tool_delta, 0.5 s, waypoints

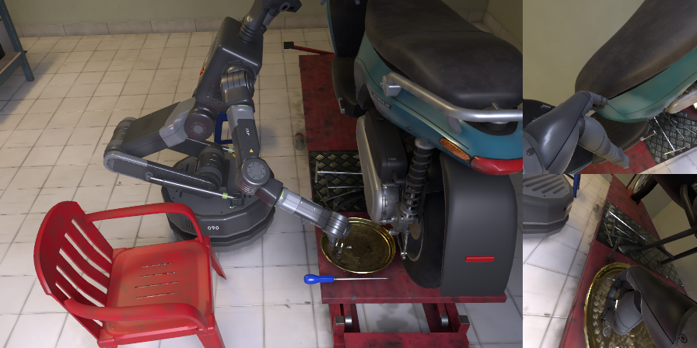R 207 1239 1118, -1 100 -1, 30 1 95, 0, tips 18 37 106, 19 52 107, 6 45 64, -10 42 57, -21 41 52. L 247 536 1581, 0 100 0, -100 0 2, 96, tips 15 12 123, 21 -106 124, 4 -106 125, -13 -107 122, -28 -104 102. Camera 1585, -3 63 77, 100 4 0

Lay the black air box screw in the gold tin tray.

R469491495500500533500t500502499i500498499m500500500r500500500l501499501 L500500500500500500500
